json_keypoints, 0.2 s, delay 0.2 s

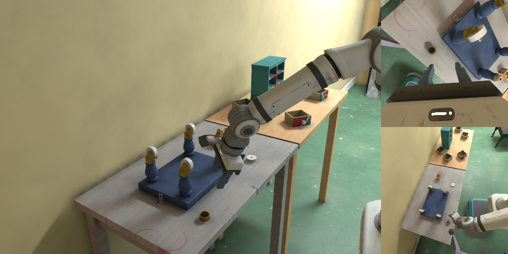R 587 166 138, 38 -11 -92, 61 -72 33, 53. Camera 255 981 710, 41 -81 -42, -90 -44 -4
{"arm": {"points": [541.8, 179.2, 248.5, 564.8, 192.4, 126.0, 609.0, 139.7, 150.3]}}

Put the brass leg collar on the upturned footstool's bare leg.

{"arm": {"points": [550.6, 180.9, 213.0, 580.4, 219.3, 97.3, 613.5, 155.1, 107.5]}}
